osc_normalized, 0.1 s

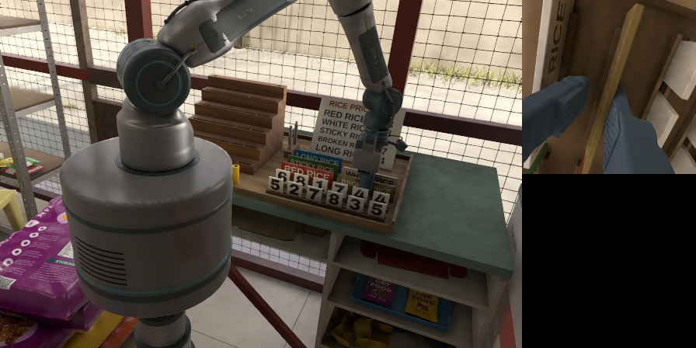R 454 -383 45, 1 1 -100, -100 -1 -1, 20. Base. Camera -620 -513 594, 82 35 -45, 41 -91 5

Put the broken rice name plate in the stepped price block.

[0.000, 0.001, -0.002, 0.000, 0.000, 0.000, 1.00, 0.000, 0.000, 0.000]
